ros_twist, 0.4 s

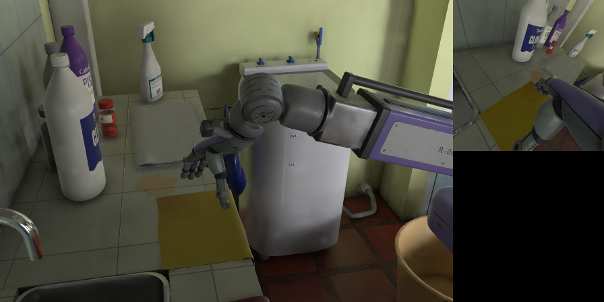R 661 -60 123, 19 21 -96, 39 -91 -12, 93, tips 15 -28 112, 21 121 108, 4 122 111, -13 123 108, -30 117 85. Camera 730 636 585, -14 -87 -47, -99 17 -1

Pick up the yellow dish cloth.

twist: {linear: {x: 0.025, y: -0.112, z: -0.137}, angular: {x: -0.24, y: 0.38, z: -0.53}}
gripper: {position: 0.093}
thumb: {thumb_x: 0.000, thumb_y: 0.000, thumb_z: 0.000}
index: {index_x: 0.000, index_y: 0.000, index_z: 0.000}
middle: {middle_x: 0.000, middle_y: 0.000, middle_z: 0.000}
ring: {ring_x: 0.000, ring_y: 0.000, ring_z: 0.000}
little: {little_x: 0.000, little_y: 0.000, little_z: 0.000}
